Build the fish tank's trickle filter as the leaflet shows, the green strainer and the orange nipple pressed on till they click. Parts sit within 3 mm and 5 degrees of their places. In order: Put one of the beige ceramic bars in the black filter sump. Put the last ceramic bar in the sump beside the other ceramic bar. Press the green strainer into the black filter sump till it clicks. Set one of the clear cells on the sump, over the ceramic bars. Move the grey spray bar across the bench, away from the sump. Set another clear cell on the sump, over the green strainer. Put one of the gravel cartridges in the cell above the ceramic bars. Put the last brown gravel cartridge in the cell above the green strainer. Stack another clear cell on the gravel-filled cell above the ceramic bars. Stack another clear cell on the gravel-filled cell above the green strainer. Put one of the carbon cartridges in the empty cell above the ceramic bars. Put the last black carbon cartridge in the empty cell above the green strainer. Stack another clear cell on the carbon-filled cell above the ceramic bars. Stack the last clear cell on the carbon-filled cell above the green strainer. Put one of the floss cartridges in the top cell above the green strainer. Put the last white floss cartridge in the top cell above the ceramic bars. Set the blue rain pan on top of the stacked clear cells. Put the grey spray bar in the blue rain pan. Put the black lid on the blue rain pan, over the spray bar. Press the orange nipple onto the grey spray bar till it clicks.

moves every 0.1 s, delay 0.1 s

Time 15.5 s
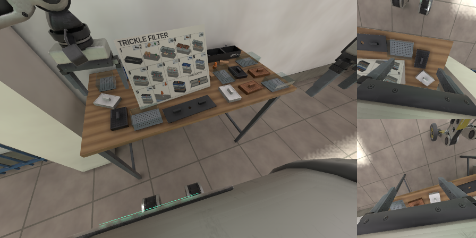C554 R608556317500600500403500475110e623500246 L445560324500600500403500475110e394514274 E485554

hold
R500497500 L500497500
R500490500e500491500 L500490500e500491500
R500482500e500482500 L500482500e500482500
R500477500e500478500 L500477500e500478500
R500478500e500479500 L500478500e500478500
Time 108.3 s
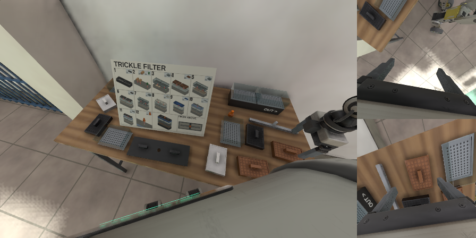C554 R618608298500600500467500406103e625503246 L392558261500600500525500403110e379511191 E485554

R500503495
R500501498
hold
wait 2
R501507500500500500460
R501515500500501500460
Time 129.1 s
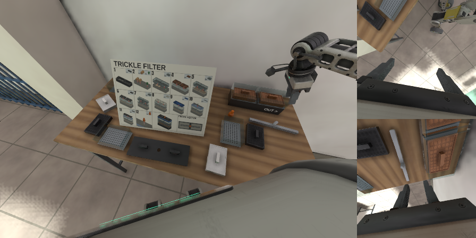C554 R621589339538592490527500596036e622529277 L392558261500600500525500403110e379511191 E485554

R494499448502500508500
R493500448501500508500e507479449
R493502448501500508500e502480449
R493505449502499509500e497479448
R494506450501499508500e493479451
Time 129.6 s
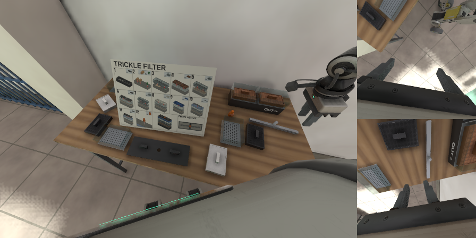C554 R617589311525597494527499596036e627516249 L392558261500600500525500403110e379511191 E485554

R494506452501500507500e490483452
R494508453501500507500e486484454
R494510455502500507500e483487455
R494511455501500507500e481489457
R495512456501499507500e479491460
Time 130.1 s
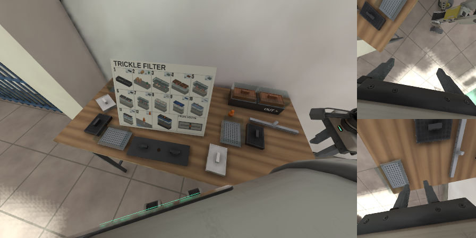C554 R614592285511599497526500597036e621506223 L392558261500600500525500403110e379511191 E485554

R495512459501499506500e478487467
R495511465501500505500e481480481
R497508475501500504500e487480494
R499505485e493484501
R500503493500500501500e498489505
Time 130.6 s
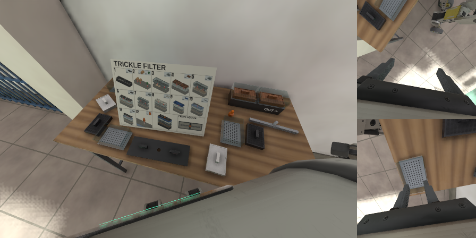C554 R611599265501600500525500597036e610498209 L392558261500600500525500403110e379511191 E485554

Re500492507
Re501493508
hold
Re501496504
hold
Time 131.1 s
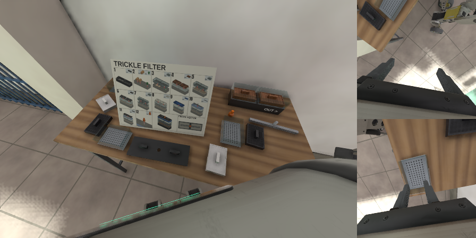C554 R611599263500600500525500597036e610494212 L392558261500600500525500403110e379511191 E485554

hold
hold
R500506500500500500540e504498510
R500514500500500500540e509498518
R500520500500500500540e512505518
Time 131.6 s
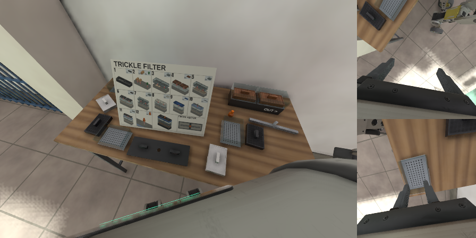C554 R611600263500600500525500597041e611493214 L392558261500600500525500403110e379511191 E485554

R501524500500500500535e514514514
R501528500e515520513
R500529501e514522513
R500523500e511517511
R500516500e507513506
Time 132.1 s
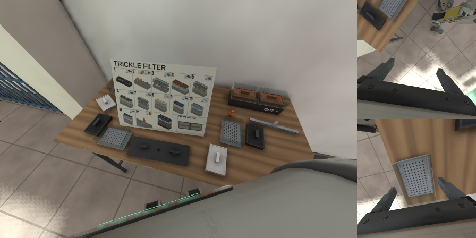C554 R611614263500600500525500597107e618500222 L392558261500600500525500403110e379511191 E485554

R500510500
R500507500
R500504500
hold
hold
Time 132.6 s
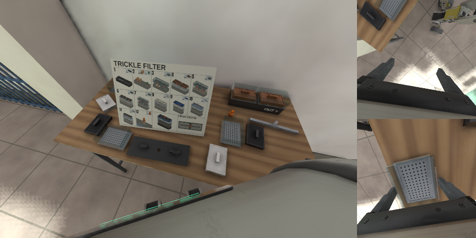C554 R611620263500600500525500597107e621504225 L392558261500600500525500403110e379511191 E485554

hold
R500500500500500500460
R500500500500500500460
R500500500500500500460
R500500500500500500490
R500500500500500500490
R500500500500500500490
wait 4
R500496500
R500491501
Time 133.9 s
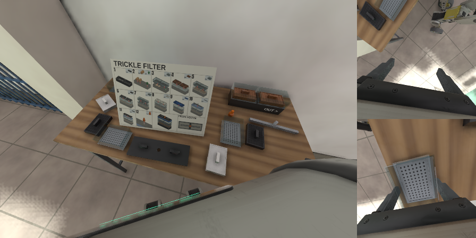C554 R611620263500600500525500597089e621504225 L392558261500600500525500403110e379511191 E485554

R499484504
R498478509
R498474520
R497473530e500496503
R495476538e505504509
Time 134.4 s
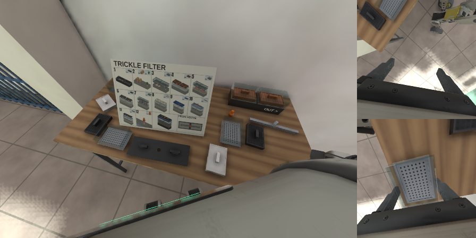C554 R611610268500600500525500597089e619499224 L392558261500600500525500403110e379511191 E485554

R494479543500501500500e509509516
R494482545e511513520
R494483545
R494484545
R494485545
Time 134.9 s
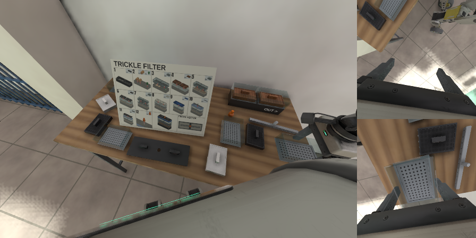C554 R608599291500600499526500597089e623504233 L392558261500600500525500403110e379511191 E485554

R495487545
R495489544501501500500
R494491544
R494492545
R494493546
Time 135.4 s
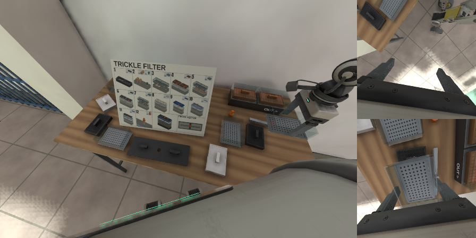C554 R605592315500600500527500596089e627513251 L392558261500600500525500403110e379511191 E485554

R494494546
R494495547500501500500
R494497549
R494499551
R493501550
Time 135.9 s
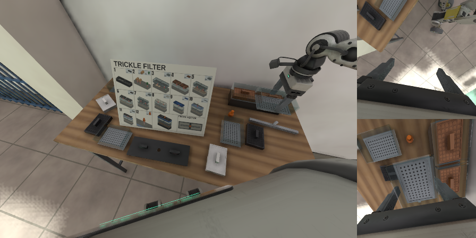C554 R602589341500600499528501596089e624527273 L392558261500600500525500403110e379511191 E485554

R494502545e478515538
R495503538
R497501527501501499500
R499501515
R501500507
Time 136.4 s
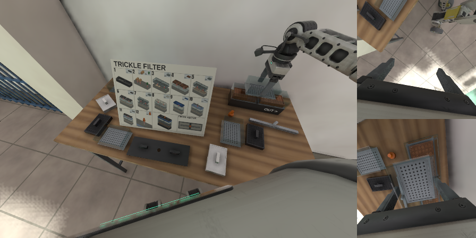C554 R599590363500600499528501596089e613535293 L392558261500600500525500403110e379511191 E485554

hold
hold
R500500500
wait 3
R496501504
R491503509
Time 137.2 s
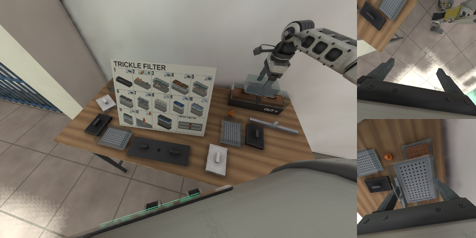C554 R599591365500600500529500596089e612536294 L392558261500600500525500403110e379511191 E485554

R487505513
R485506515
R487507514501499500500
R490508511
R495509506
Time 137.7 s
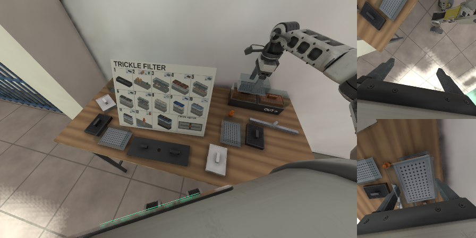C554 R592594372500600500528500596089e605538301 L392558261500600500525500403110e379511191 E485554

R499510502
R500509500
R500506500
hold
hold
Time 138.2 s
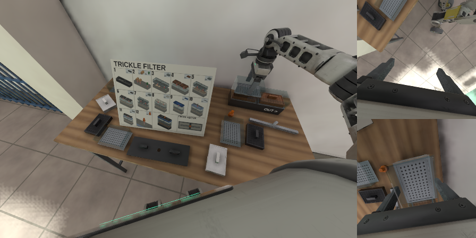C554 R591598373500600500528500596089e603540302 L392558261500600500525500403110e379511191 E485554

R500502500500500500514 L500500500500500500497
hold
hold
hold
R500499499
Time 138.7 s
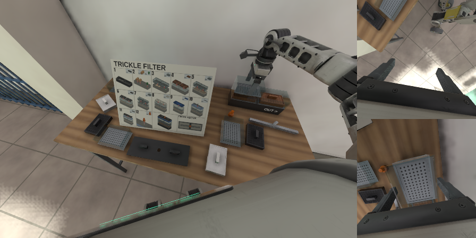C554 R591599373500600500528500596103e603540302 L392558261500600500525500403107e379511191 E485554

R500496500 L498502503500498500500
R500492500 L495504506500495499500
R500483499 L490509512501491498500
R499474497 L485513518501487498500
R498469489 L482516522501484498500
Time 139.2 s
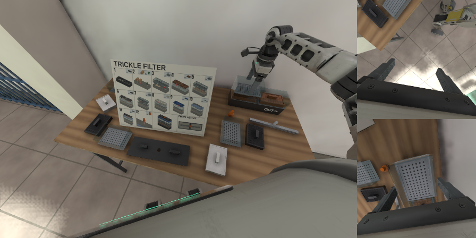C554 R591595373500600500528500596103e604539302 L390560264501600501532500405107e378512193 E485554

R497469480 L479517524501482497500
R496473469 L479517524502482497500
R494477461 L479518525502482498500
R494481457 L479518525502482499500
R493482456 L478518525502482499500
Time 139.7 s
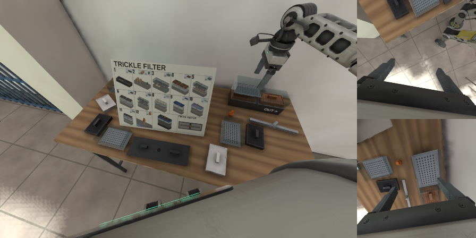C554 R589579360500600501528499596103e613533292 L379569277506600504561499421107e373521203 E485554

R493481455 L478517526503482498500
R493481455 L478517526503481498500
R493481455 L478518525503481499500
R493482455 L478518525503482499500
R493481455 L478517526503482499500
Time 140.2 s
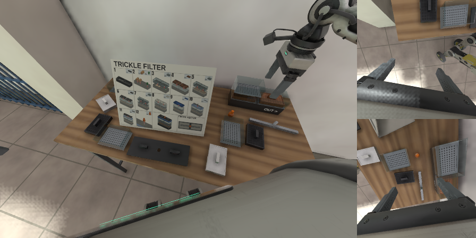C554 R585569336501600501528499596103e623526275 L367579291507599510585499447107e372531214 E485554

R493481456 L478517526503482500500
R494483460 L478517526504482500500
R495486466e505497477 L477517526504482500500
R496490476e502499485 L477517526503482500500
R497494486 L477517526503481500500
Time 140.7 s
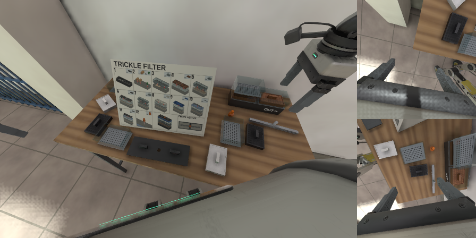C554 R582559314501600501528499596103e627520260 L355589305504598518598499479107e373541227 E485554

R499498493 L477517526504481501500
L477517525504482501500
L479515523503484501500
L481513521503486501500
L486509515502489501500
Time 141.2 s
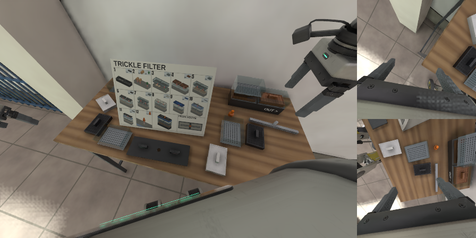C554 R581557310500600500528500596103e627520257 L343598319498597523599499513107e377547242 E485554

L492505509501493501500
L496501504
L498500501501499501500
hold
hold
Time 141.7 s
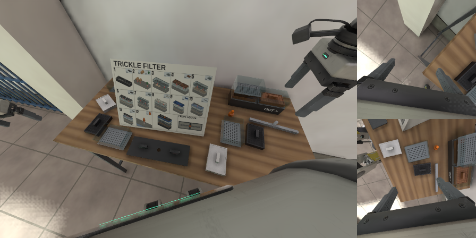C554 R581558310500600500528500596103e627520257 L339601323494597525597499524107e380547248 E485554

hold
B502500493
B506500479
L501500502 B510500464
B513499451
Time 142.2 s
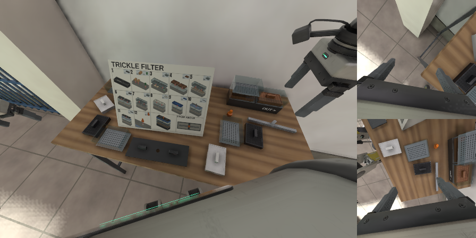C554 R581557310500600500528500596103e627520257 L339601323494597525597500524107e380547248 E485554

R501500500 L501500501 B515499441
B517499433
L501500501500501500500 B519499429
R500500500 B519499429
B518499432
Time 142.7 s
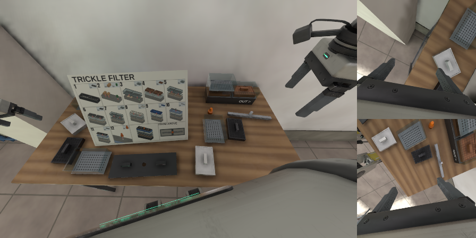C554 R581557310500600500528500596103e627519257 L339601324494597525597500523107e380547248 E485554

B517499438
B514499446
L499500500 B511499457
L499499499 B507500471
R499500500 L499499498 B504500487
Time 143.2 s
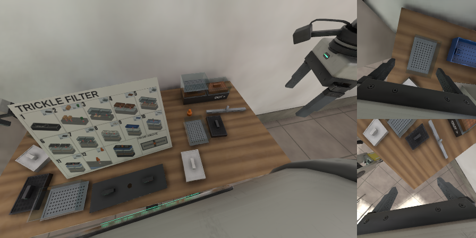C555 R581557309500600500528500596103e627519256 L339601324494597525597500523107e380547248 E485554

L499500497500499500500
hold
L500500500
hold
hold
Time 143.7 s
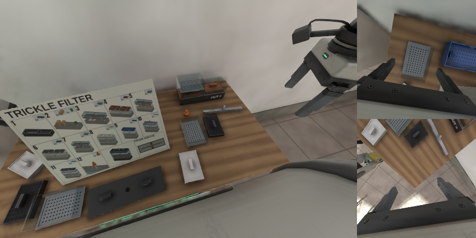C554 R581558310500600500528500596103e627520257 L339601323494597525597500524107e380547248 E485554

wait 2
E512499
E536496
E563493
E575492
E564493
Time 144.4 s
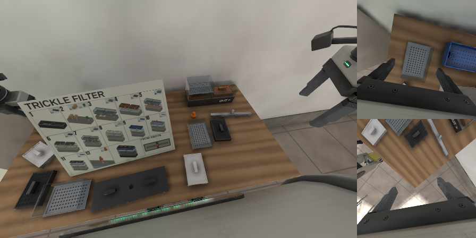C554 R590558299500600500539500592103e629520241 L351601342497597525599500512107e382547262 E492553

hold
hold
hold
hold
hold
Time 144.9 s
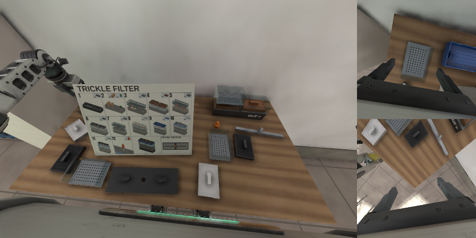C552 R602558277500600500558500581103e628520212 L379602372503597525599500490107e392548287 E505552

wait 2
L500501500
L500503500
L500506501
L500508502
L501508502
L501508502
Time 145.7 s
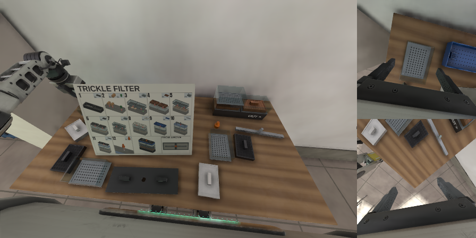C552 R603558277500600500559500581103e628520212 L379604372503597525599500490107e393548288 E505552

L500506501
L500503501
hold
hold
L500500500
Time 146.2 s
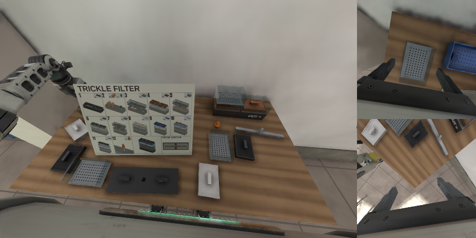C552 R603558277500600500559500581103e628520212 L379606373503597525599500490107e394549289 E505552

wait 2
L500510500
L501520499500501500500
L502530498
L501531499
L501521499
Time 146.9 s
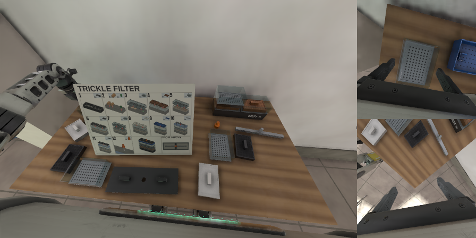C552 R603558277500600500559500581103e628520212 L380616372503597525599500489107e396552289 E505552

hold
L500500500
hold
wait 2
L500500500500500500460
L500500500500500500460
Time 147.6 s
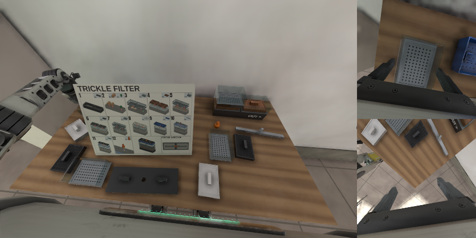C552 R603558277500600500559500581103e628520212 L380620372503597525599500489107e398554290 E505552

L500500500500500500460
L500500500500500500490
L500500500500500500490
L500500500500500500490
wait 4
L500495500
L500489500
L501478499500501500500
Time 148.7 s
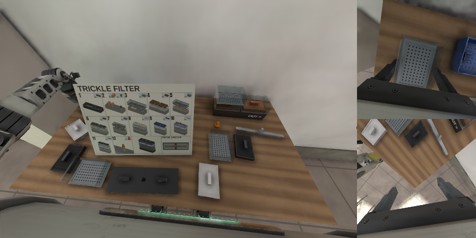C552 R603558277500600500559500581103e628520212 L380618372503597525599500489089e397553290 E505552

L504468497500502500500
L507459494500504500500
L510455492500506500500
L511453491500507499500
L512453490500508499500
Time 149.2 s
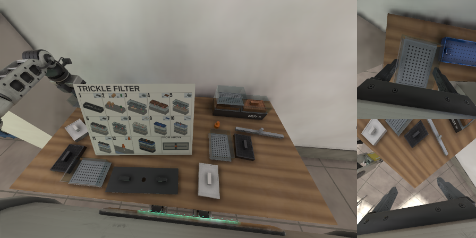C552 R603558277500600500559500581103e628520212 L384598370504597526598500482089e390548284 E505552

L513452490499508500500
L513452490499508500500
L513452490500508499500
L513453490500507499500
L513453490500507500500
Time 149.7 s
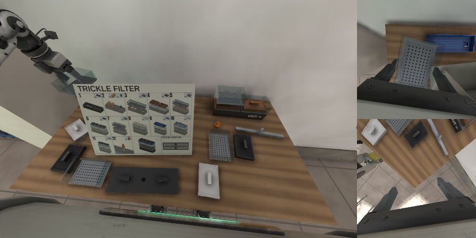C552 R603558277500600500559500581103e628520212 L390573364509597524595500468089e385540281 E505552

L513453491500508500500
L511457491500507500500
L510463492500506500500
L507474495500505500500
L505484497
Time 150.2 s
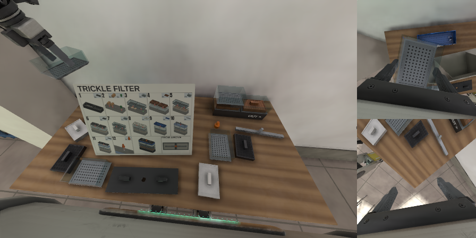C552 R603558277500600500559500581103e628520212 L396550359511597523590500456089e385533283 E505552

L502493499
hold
L500500500
hold
B499500499
B494500490
B486500473
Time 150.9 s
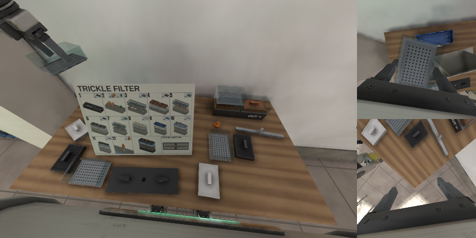C552 R603558277500600500559500581103e628520212 L397547358511597523589500455089e386531284 E505552

R501500498 L501499499500501500500 B477501456
L502498499 B471502445
B469502441
B471501444
R500500500 L500500501 B477501455
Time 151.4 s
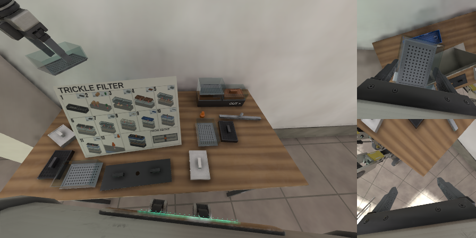C552 R603558277500600500559500581103e628520212 L397547359512597523589500454089e386531285 E505552

L500500501 B486501472
B495500489
R498500503 L498501500 B500500493
B501500486
B501500474
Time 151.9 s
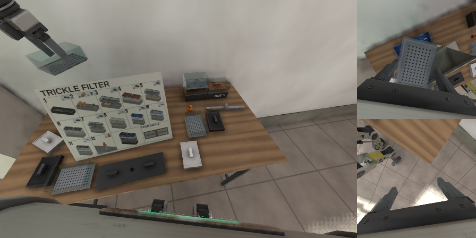C552 R602558277500600500559500581103e628520211 L397547358512597523589500454089e386531284 E505552

R501500498 L501499500 B500500463
B499500454
L501500501 B499500447
B499500440
R501500500 B500500433
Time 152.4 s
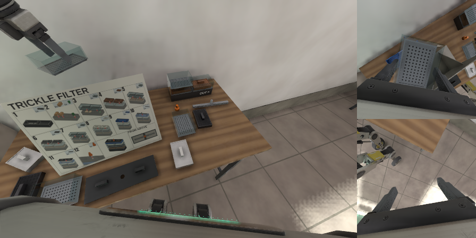C552 R603558277500600500559500581103e628520211 L397547359512597523589500454089e386531284 E505552

L501499500 B500500428
B499500424
B499500422
R500500499 B499500421
B500500421
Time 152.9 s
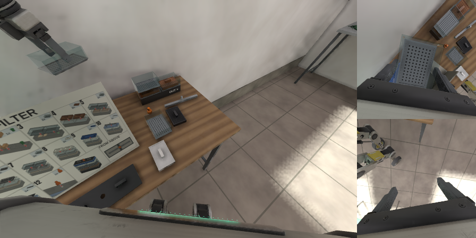C552 R603558277500600500559500581103e628520211 L398547359512597523589500454089e386531285 E505552

B500500422
B500500425
B499500430
B499500435
B500500441
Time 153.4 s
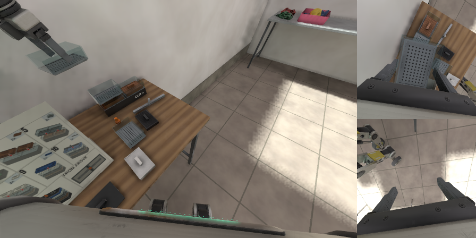C552 R603558277500600500559500581103e628520211 L398547359512597522589500454089e386531285 E505552

B500500449
R500500501 L499500500 B500500457
B500500466
L499500499 B500500475
R499500501 B499500486
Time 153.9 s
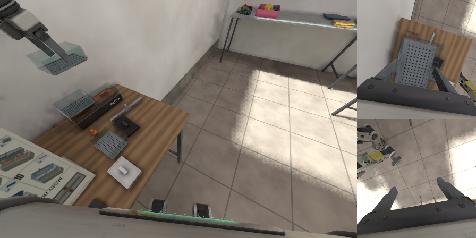C552 R603558277500600500559500581103e628520211 L397547359512597523589500454089e386531285 E505552

L499500499
hold
hold
hold
hold
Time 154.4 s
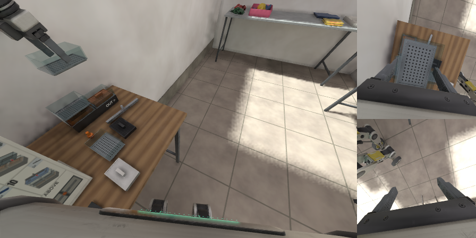C552 R603558277500600500559500581103e628520212 L397547358512597523589500454089e386531284 E505552

L499503499
L498509499
L497517498500501500500
L495524497
L493531496500501500500
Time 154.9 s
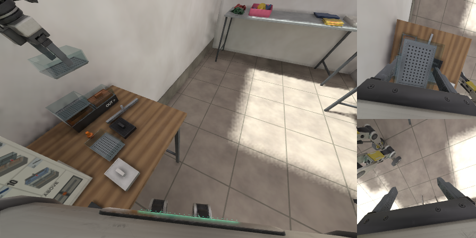C552 R603558277500600500559500581103e628520212 L396551358512597523589500453089e384533282 E505552

L493535495
L493536495500501500500
L492535496500501500500
L494532496
L494527496
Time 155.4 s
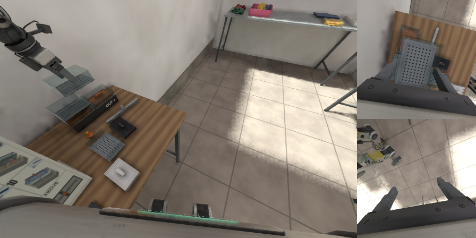C552 R603558277500600500559500581103e628520212 L393570356512597522588500452089e380538275 E505552

L496518497500501500500
L498510499
L499504500
L500501500
hold
